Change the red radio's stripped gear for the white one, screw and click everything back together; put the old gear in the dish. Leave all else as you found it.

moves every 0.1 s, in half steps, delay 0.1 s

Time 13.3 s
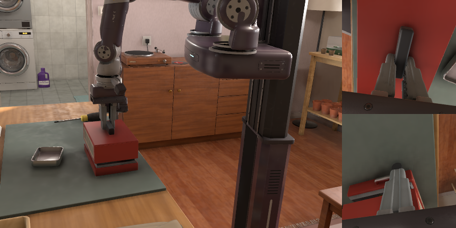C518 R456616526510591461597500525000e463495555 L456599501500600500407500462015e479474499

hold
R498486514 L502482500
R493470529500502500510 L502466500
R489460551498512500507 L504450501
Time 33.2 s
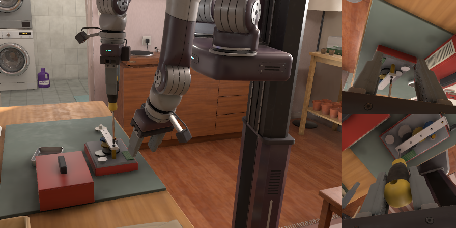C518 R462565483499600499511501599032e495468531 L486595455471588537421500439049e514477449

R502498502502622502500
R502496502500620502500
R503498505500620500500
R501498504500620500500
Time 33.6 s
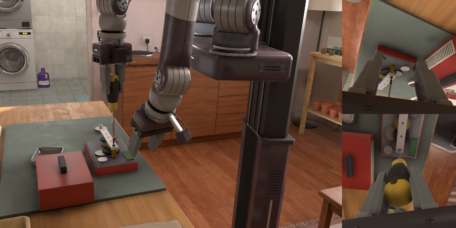C518 R462565483498600501584501554032e495469531 L486595454471588538421500439049e514477449

R502498502502622500500
R502496502502622502500
R504498503500620502500
R504498503500620500500
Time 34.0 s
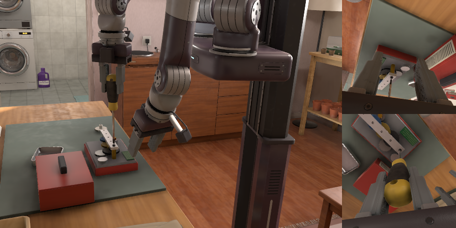C518 R462565483499600502595501469032e495469531 L486595455471588537421500439049e514477449

R502498502500620500500
R502498502500620502500
R504498503500620502500
R504496503500620500500
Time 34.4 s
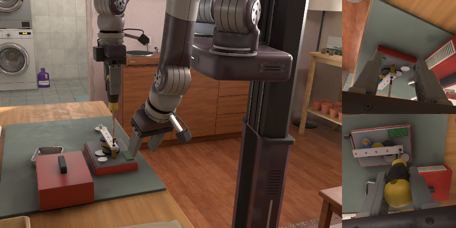C518 R462565483501600502536501407032e494470531 L486595455471588537421500439049e514477449

R502498502500620500500
R502498502502622500500
R502498502502622502500
R502498500500610502500
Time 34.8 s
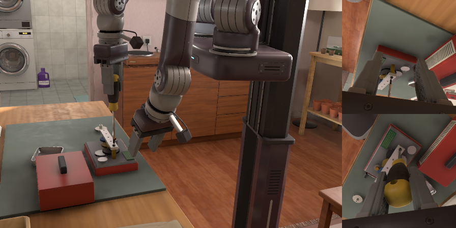C518 R462565483502600501451502413032e494470531 L486595455471588537421500439049e514477449

R504504501500550502500
R504510503500490500500
R502508502500452500500
R501502504500436500500
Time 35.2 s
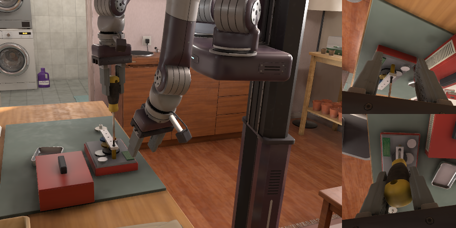C518 R462566482502600500423501436032e494470531 L486595455471588537421500439049e514477449

R501502504500412500500
R501502504500392500500
R501502504500380500500
R501502504500378500500
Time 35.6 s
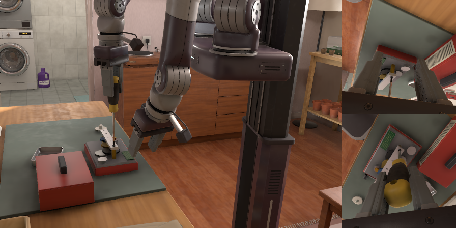C518 R462566482502600500470501405032e494470531 L486595455471588537421500439049e514477449

R501502504500378500500
R501502504500378500500
R501502504500376500500
R501502504500378500500
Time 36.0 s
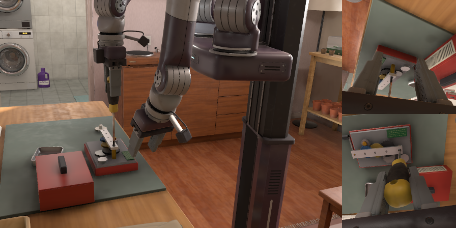C518 R462566483501600501555500417032e494470531 L486595455471588537421500439049e514477449

R502502502500378500500
R502502502500376500500
R502502502500376500500
R501502504500378500500
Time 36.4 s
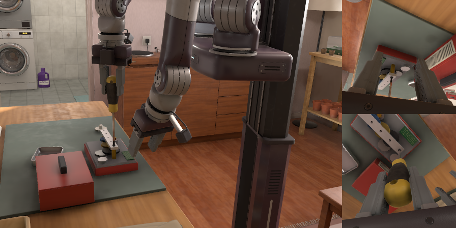C518 R462566483500600501600500491032e495470530 L486595455471588537421500439049e514477449

R501502504498376500500
R501502504498376500500
R502502502500378500500
R504502503500376500500
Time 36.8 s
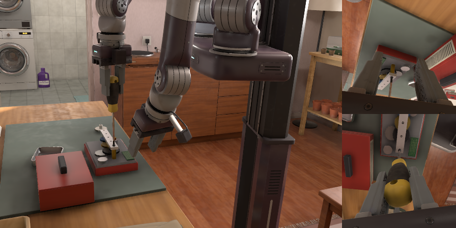C518 R462566483499600500569501572032e495470531 L486595455471588537421500439049e514477449

R504502503500376500500
R503502505498376500500
R503502505498378500500
R504502503500386500500
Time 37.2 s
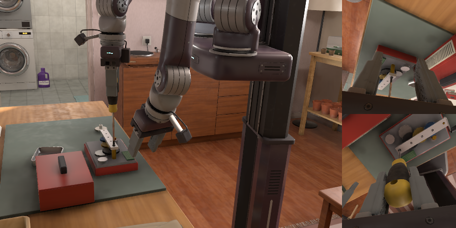C518 R462566482499600499486501599032e495469531 L486595454471588538421500439049e514477449

R502502502500426500500
R501502504500470500500
hold
hold
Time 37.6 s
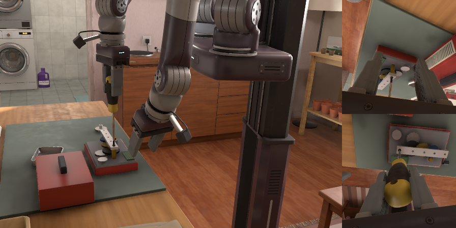C518 R462566482500600499437501578032e495469531 L486595454471588537421500439049e514477449

R502496502
R502490502500508500500
R502488502502550500500
R503492505502594500500
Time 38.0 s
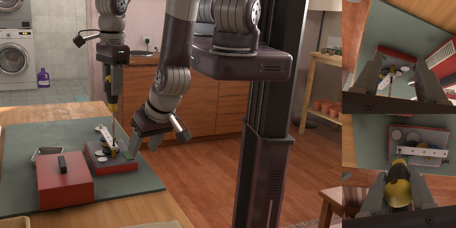C518 R462565482500600499442501581032e495469532 L486596454471588538421500439049e514477449

R504496503502616502500
R502498502500620502500
R502498502500620500500
R501498504500620500500
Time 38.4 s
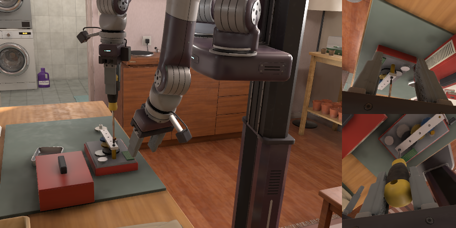C518 R462564482499600499522501598032e495469531 L486595455471588537421500439049e514477449

R501498504502620500500
R502498502502622500500
R502496502502622502500
R504498503502620502500
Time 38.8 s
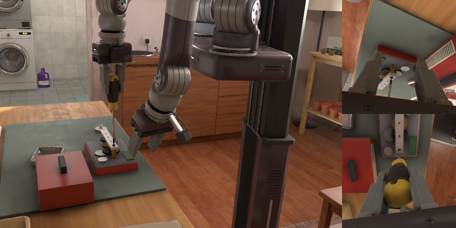C518 R462564483499600501590500544032e495469531 L486595455471588537421500439049e514477449

R504498503500620500500
R502498502500622500500
R501498504500620500500
R503498505500620502500
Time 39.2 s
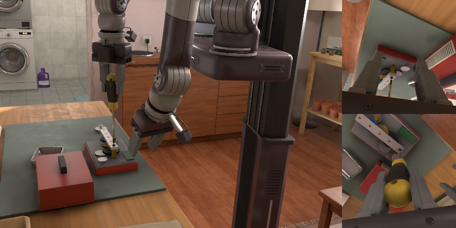C518 R462564483500600502591501459032e495470531 L486595455471588537421500439049e514477449

R504498503502620502500
R504498501502620500500
R502498500500622500500
R502496502500622502500
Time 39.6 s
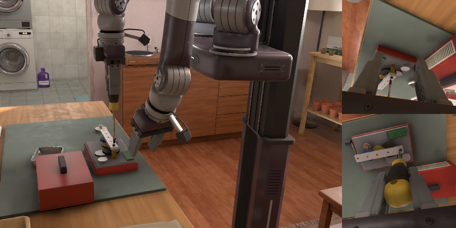C518 R462565483501600502525502403032e495470531 L486595455471588537421500439049e514477449

R502496502500620502500
R502498502500620502500
R502498502500620502500
R504498503500608500500
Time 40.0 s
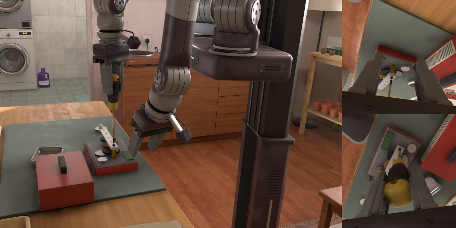C518 R462564483502600500441501419032e494470531 L486595455471588537421500439049e514477449

R504504503500552500500
R502510502500488500500
R502508502500452500500
R503504505500436500500
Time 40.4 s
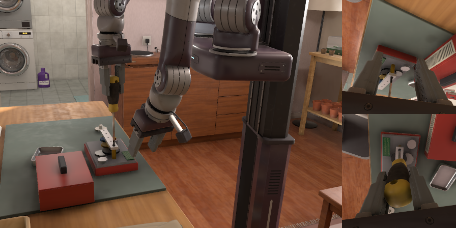C518 R462566482502600500423501436032e494470531 L486595455471588537421500439049e514477449

R503502505500412500500
R501502504500390500500
R501502504500380500500
R501502504500378500500
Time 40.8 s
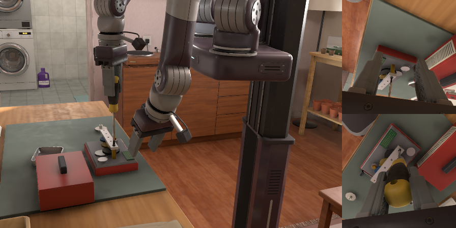C518 R462566483502600500481501402032e494470531 L486595455471588537421500439049e514477449

R502502502500378500500
R502502502500376500500
R501502504500376500500
R501502504500376500500
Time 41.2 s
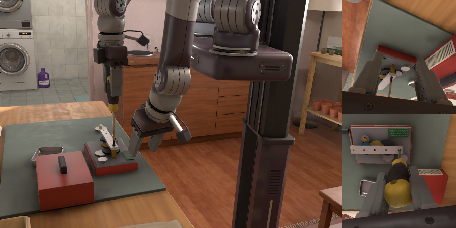C518 R462566483501600501573500431032e494471531 L486595455471588537421500439049e514477449

R502502502500378500500
R502502502500378500500
R501502504500376500500
R501502504500376500500
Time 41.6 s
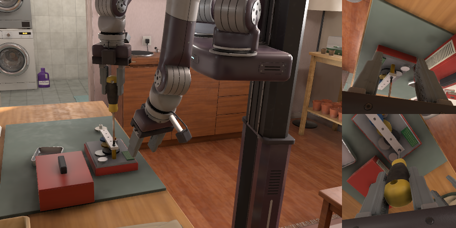C518 R462566483500600501600500503032e495470531 L486595455471588537421500439049e514477449

R502502502500378500500
R502502502500378500500
R501502504498378500500
R501502504498378500500
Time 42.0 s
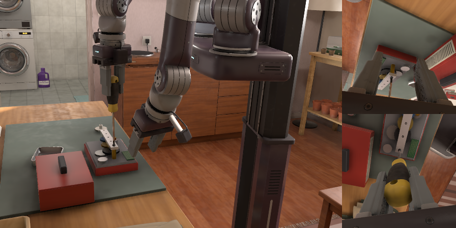C518 R462566482499600500560500580032e495470531 L486595455471588537421500439049e514477449

R502502502500380500500
R504502503500378500500
R504502503498376500500
R503502505498386500500
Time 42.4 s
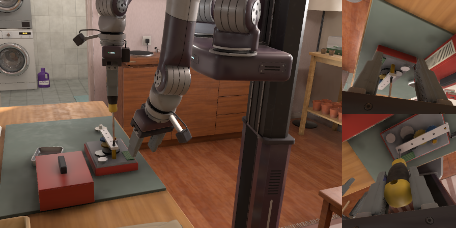C518 R462566482499600499476501597032e495470531 L486595454471588538421500439049e514477449

R501502504500426500500
R502502502500472500500
hold
hold
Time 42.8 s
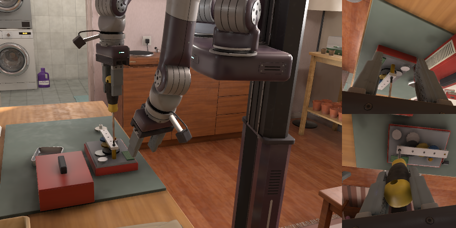C518 R462566482500600499437501578032e495470531 L486595455471588537421500439049e514477449

R503494505
R503488505500506500500
R502488502500548500500
R502494502500594500500
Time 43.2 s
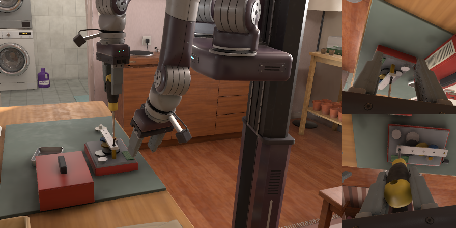C518 R462564483500600499442501581032e495469532 L486595454471588538421500439049e514477449

R502498502502616502500
R502498502502620502500
R502498502502620500500
R501498504500620500500
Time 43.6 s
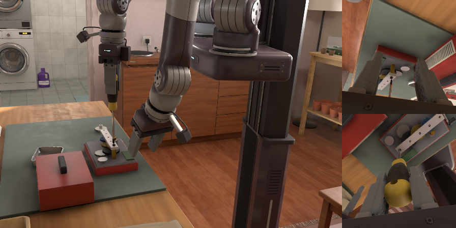C518 R462564482498600500522501597032e495469532 L486595455471588537421500439049e514477449

R501498504500620500500
R503496505502620500500
R504498503502620500500
R502498502502620502500
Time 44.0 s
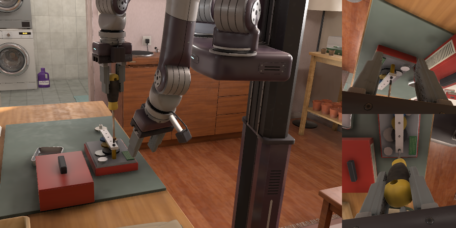C518 R462564483499600501590500544032e495469531 L486595455471588537421500439049e514477449

R502498502500620502500
R502496502500622502500
R502496502500622500500
R502498502500620500500
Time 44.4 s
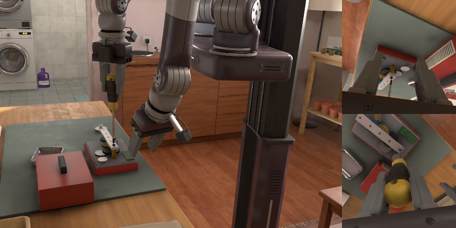C518 R462564483500600502591501458032e495470531 L486595455471588537421500439049e514477449

R504498503500618500500
R504498503500620500500
R504498503502622500500
R502498502502620502500
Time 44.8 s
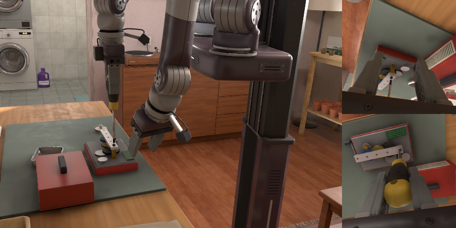C518 R462564483501600501525501403032e495470531 L486595455471588537421500439049e514477449

R502498502500618502500
R504498503500620502500
R502496502500620500500
R502498500500608500500
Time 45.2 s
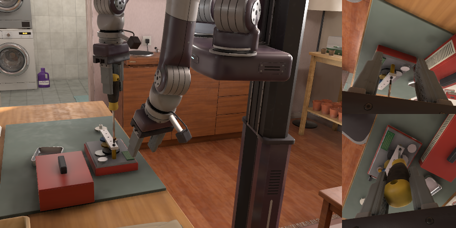C518 R462564483502600500441501420032e495470531 L486595455471588537421500439049e514477449

R502504500500550502500
R504510503500490502500
R504508503500454500500
R501504504500436500500
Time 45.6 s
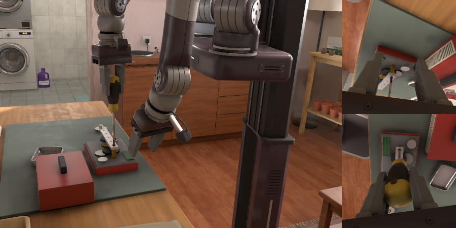C518 R462566482501600500423501436032e494470531 L486595455471588537421500439049e514477449

R501502504500412500500
R501502504500390500500
R501502504500380500500
R501502504500378500500
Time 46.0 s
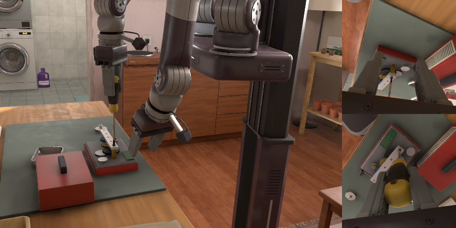C518 R462566483501600500481501402032e494471531 L486595455471588537421500439049e514477449

R501502504500378500500
R501502504500376500500
R501502504500376500500
R501502504500378500500
